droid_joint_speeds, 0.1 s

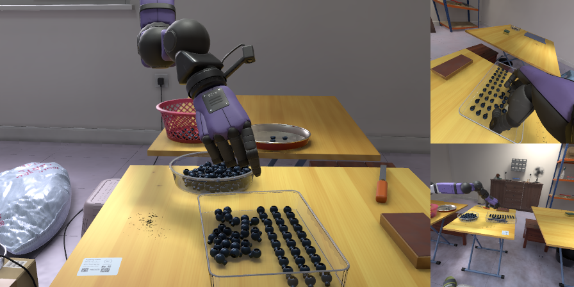R joints -14 35 67 -35 -58 45, 620 299 646, -10 37 -92, 97 25 0, 32, tips 16 12 110, 15 82 110, 7 36 86, -9 31 78, -18 32 69. Torso joints 40. Camera 1341 335 892, -95 -13 -28, -13 99 -1

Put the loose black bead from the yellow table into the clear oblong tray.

[0.13, -0.27, 0.72, -0.76, -0.29, 0.73, 0.65, 0.000, 0.000, 0.000, 0.000, 0.000, 0.000, 0.000, 0.000, 0.000, 0.000, 0.000, 0.000, 0.000, 0.000, 0.000, 0.000]
